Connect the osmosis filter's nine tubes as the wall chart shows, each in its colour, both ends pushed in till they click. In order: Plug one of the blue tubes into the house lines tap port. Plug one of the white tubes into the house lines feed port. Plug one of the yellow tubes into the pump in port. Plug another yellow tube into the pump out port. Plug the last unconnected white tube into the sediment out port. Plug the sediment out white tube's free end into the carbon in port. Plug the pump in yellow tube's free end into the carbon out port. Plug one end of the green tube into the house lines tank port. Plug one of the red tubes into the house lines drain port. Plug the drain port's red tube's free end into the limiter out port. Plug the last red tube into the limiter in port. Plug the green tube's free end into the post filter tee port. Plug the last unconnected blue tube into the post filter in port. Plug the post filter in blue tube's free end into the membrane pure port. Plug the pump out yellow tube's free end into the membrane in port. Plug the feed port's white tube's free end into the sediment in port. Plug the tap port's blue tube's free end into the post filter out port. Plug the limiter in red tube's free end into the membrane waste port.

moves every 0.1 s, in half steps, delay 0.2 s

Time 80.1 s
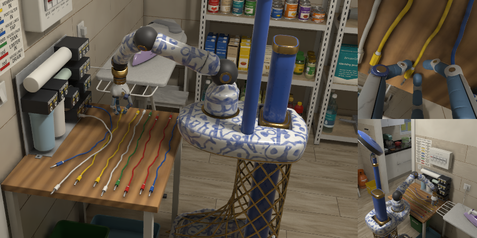C528 R440758747500600499401500511024t500480647i517510647m483510647e473645690

R500508500t500505500m504497500
R500506500t500503498i496498498m504498498
Rt500511495i487493493m513492493
Rt500518491i479488487m522487486
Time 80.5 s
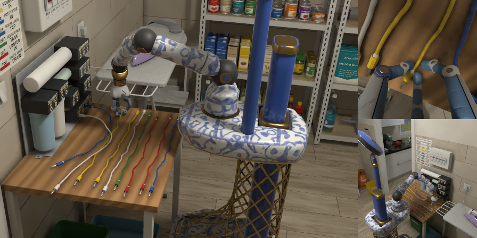C528 R440759747500600500401500511015t500484647i514508646m486508647e473647690

Rt500519490i478487485m522486484
Rm517488487
Rm513488489
R500494500
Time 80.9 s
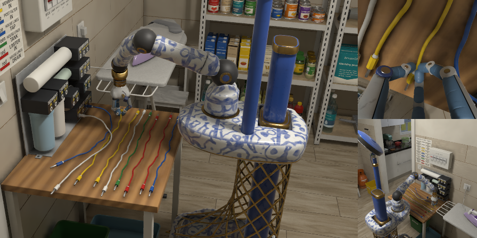C528 R440760747500600499401500511002t500488645i508504644m499505641e473647690

R500482500
R500466500t500512494i487493492m505492496
R502450501t500506497i493497496m499496500
R502448501t500508496i492496495m501496499
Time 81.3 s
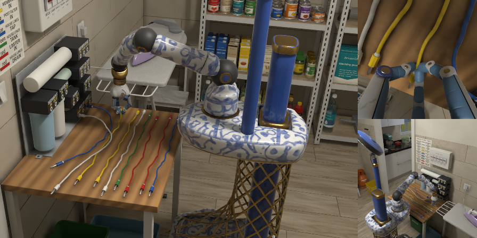C528 R440754746500600499401500511002t500488645i509504644m499505641e474644689

R500456500t500507497i492496496m500496500
R498474499
R500490500
Rt500509496m501496499
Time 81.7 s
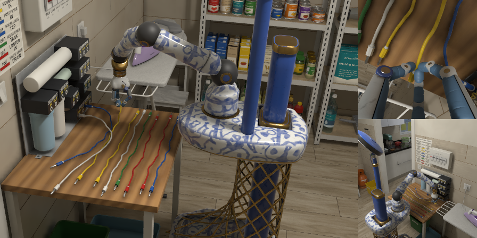C528 R440747747500600500401500511003t500487646i509505645m498504641e476639688

hold
hold
hold
R498496496500496500500
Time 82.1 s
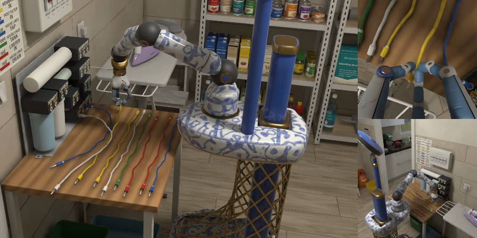C528 R440746747500600500401500511003t500487646i509505645m498505642e476639688

R497494491500490500500
R492490483502484501500e502494482
R488488475502476501500
R486486467502470501500
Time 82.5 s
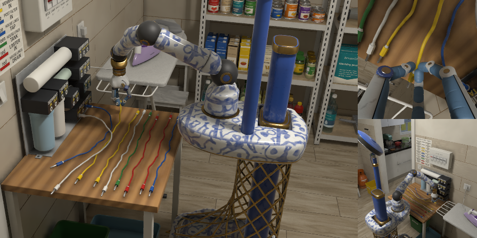C528 R439745745499600500400499503003t500487646i509505645m498505642e477638686

R484482463502468501500i491496495
R482480462502466501500
R482482462502466501500
R484482463502466504500
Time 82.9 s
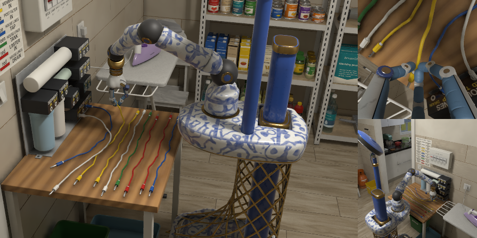C528 R435741737498600501402499479003t500487646i509505645m498505642e479634682

R483482465502466504500e512484479
R481480463502466501500t500510495i490495494m503495498
R482482462502466501500t500509496i491496495m502495499
R484482463502466501500
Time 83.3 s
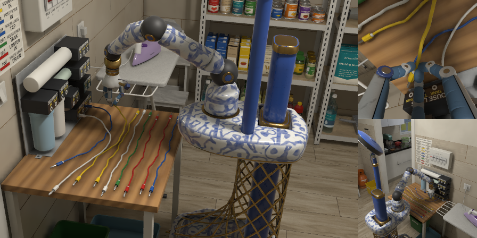C528 R431737729496600502411497454003t500487646i509505645m498505642e482630677

R484480463502466501500
R481482463502466501500i491495495
R481482463503466502500
R484482463503466502500
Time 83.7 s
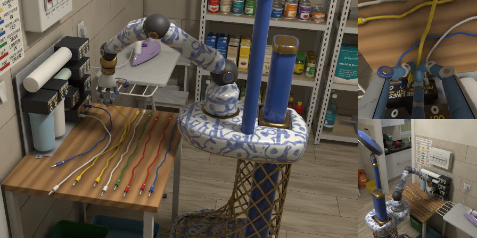C528 R427733720494600502427497432003t500487646i509505645m498505642e485626675

R484480463501466503500t500510495
R483480465501466503500e511492488
R482484466502468501500
R477488470502472501500
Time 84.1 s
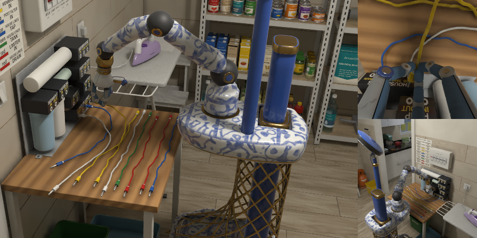C528 R423729712491600502447497415002t500487646i509505645m498505642e488623672

R474494478502476501500
R472502488502484501500
R472506496500492500500
R478508500
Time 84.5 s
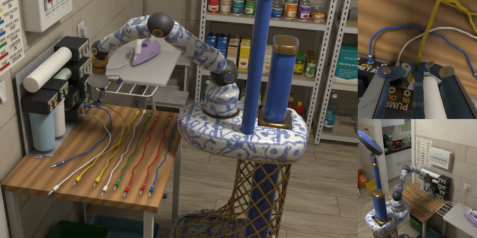C528 R418728707490599502464498407002t500487646i509504645m498505642e487625671

R486506503
R494502501
R497500501501500503500
hold
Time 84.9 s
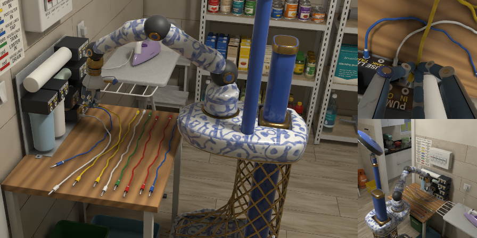C528 R414729707490600501465498407002t500487646i509504645m498505642e484628672

hold
R496498502t500511495i489495494m504494497
R491498503501500503500t500512494i488494493m505494496
R485498504501498503500
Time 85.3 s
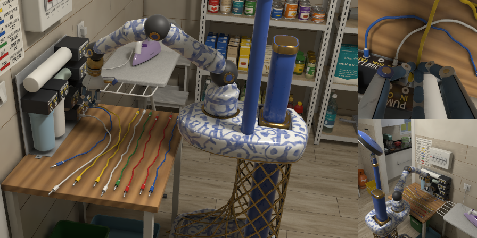C528 R414729707489599502465498406002t500488646i509504645m498505642e484628672

R481498504t500512494
R481498504
R479500503
R482500502
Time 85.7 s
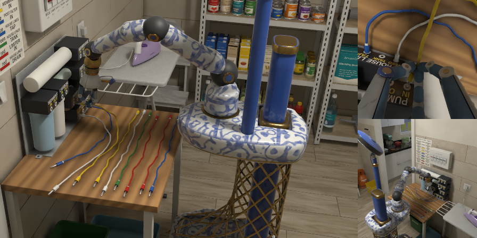C528 R410729708488599502466498406002t500488646i509505645m498505642e483630674

R486500503
R492498502t500508496i492496495m501496499
R493498500t500500498i500501499m493500502
Rt500495500i506504502m487504505
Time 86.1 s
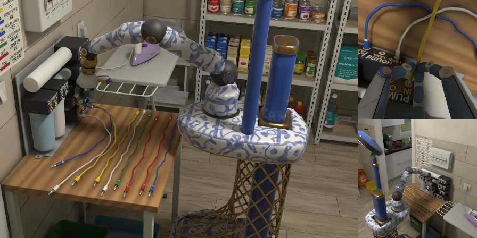C528 R407729708489599502465498406002t500488647i509504645m498505642e481632675

Rt500495500i506504502m486504505
Rm486504505
Rm490502502
Ri501501500m493501502
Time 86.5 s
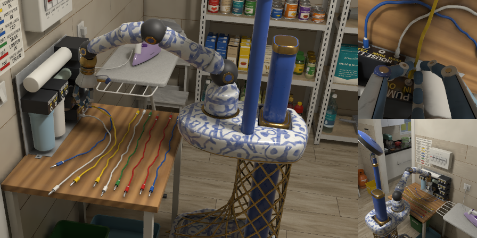C528 R406729708488599502466498406017t500483647i514508647m486509646e481632675

R500500500501500503500
R504502501504496515500m498500501
R510502499508490527500t500501500m500499500
R512502501509488533500
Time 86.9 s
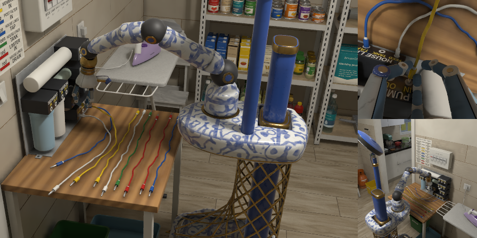C528 R406729708483599503467497406022t500482647i515509647m481511648e483630674

R512504501511488534500m503498499e538452508
R512504501511490534500m504499499
R514504500509490533500t500503500i497498500m506498499
R513504502509490525500t500504499i495497498m506497497
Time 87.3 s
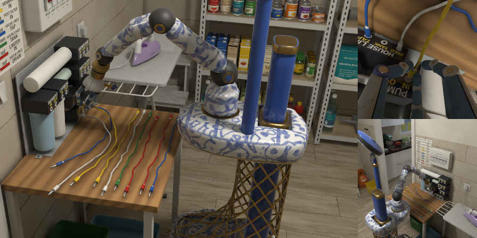C528 R408730708458590508476497403021t500483647i515509647m482509648e491619677

R511506502508492520500t500511495i486492492m515492492
R507504500508492520500t500517490i478487485m523486485
R502494501504494515500t500498501i503501502m499500502
R498492499499498509500t500501500i499500501m498500502
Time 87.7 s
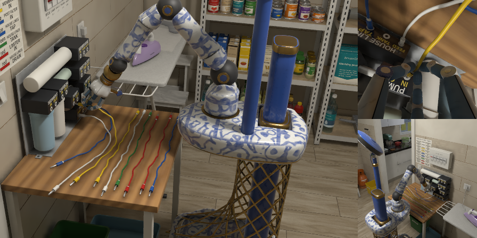C528 R410730709442581511482501402004t500488645i509505643m493505643e496614703

R498500496t500506497i493496497m504497497
Rt500511495i488493493m509494494
Rt500518490i481488486m517490487
Rt500523486i476485480m521487482
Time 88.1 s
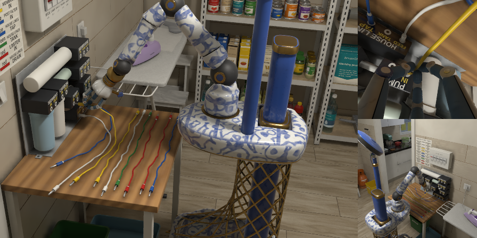C528 R410729708439579510483500401004t500488645i508505644m494505643e498615708

R496498502i475485480m522486482
R489498502
R483498503t500522486
R479498503
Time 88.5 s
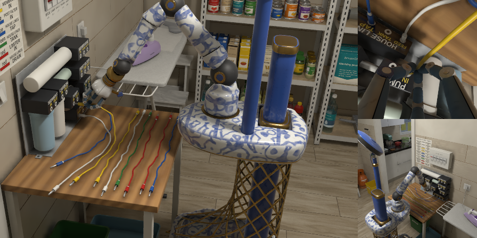C528 R409729709439579510483500401000t500489645i505505643m495505643e497615708

R476498503
R476498503
R474498507
R472500506
